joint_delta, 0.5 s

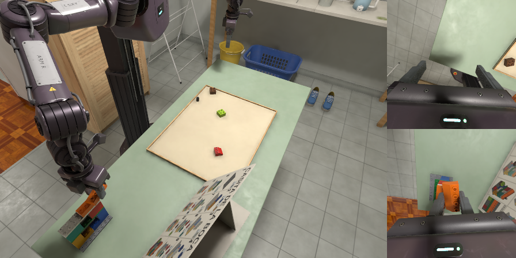R joints 68 117 -92 78 -71 14 147, 142 -712 176, 0 0 -100, 100 -6 0, 31. L joints -48 130 28 120 -54 10 149, 403 280 178, 0 0 -100, 0 -100 0, 110. Torso joints 799. Base. Camera 478 -962 795, -14 66 -74, 97 22 1

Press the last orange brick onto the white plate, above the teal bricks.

R470403447219507608486469 L500499499499500500499500 B500500500
